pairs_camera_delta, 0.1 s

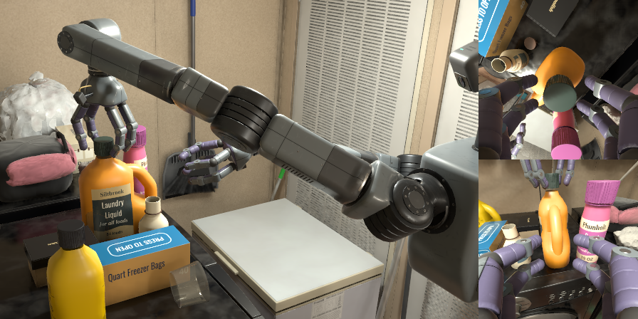R -135 23 1416, -92 33 -22, -34 -36 87, 48, tips 22 -34 176, 22 34 176, -22 34 176, -22 -34 176. L -331 -36 1296, -4 93 38, -90 -19 38, 73, tips 22 51 176, 22 -42 176, -22 -43 176, -22 42 176. Camera 2014, 3 -93 -37

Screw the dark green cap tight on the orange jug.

R: position x=-32 y=+12 z=-8 rotation rx=+0.0 ry=-1.4 rz=-0.6 grip=+1 thumb thumb_x=+0 thumb_y=+0 thumb_z=+0 index index_x=+0 index_y=+0 index_z=+0 middle middle_x=+0 middle_y=+0 middle_z=+0 ring ring_x=+0 ring_y=+0 ring_z=+0 | L: position x=-2 y=-6 z=-5 rotation rx=+0.1 ry=-21.7 rz=-9.0 grip=-15 thumb thumb_x=+0 thumb_y=-12 thumb_z=+0 index index_x=+0 index_y=+5 index_z=+0 middle middle_x=+0 middle_y=+5 middle_z=+0 ring ring_x=+0 ring_y=-5 ring_z=+0
